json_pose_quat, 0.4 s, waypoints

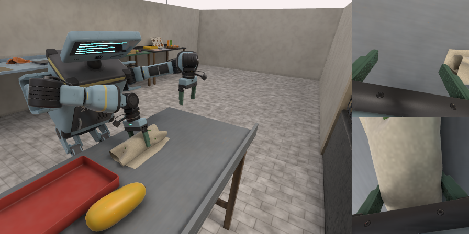R 501 -18 34, 30 3 -95, -95 -9 -31, 84. L 522 298 178, 1 0 -100, 10 -100 0, 110. Base. Camera 1122 -524 541, -58 70 -42, 76 65 3
{"right": {"position": [0.501, -0.018, 0.034], "rotation": [0.117, -0.731, 0.665, -0.102], "gripper": 0.084}, "left": {"position": [0.522, 0.298, 0.178], "rotation": [0.001, -0.999, -0.048, -0.003], "gripper": 0.110}, "base": [0.000, 0.000, 0.000]}

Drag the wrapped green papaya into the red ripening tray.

{"right": {"position": [0.507, -0.019, 0.062], "rotation": [0.113, -0.732, 0.664, -0.104], "gripper": 0.074}}
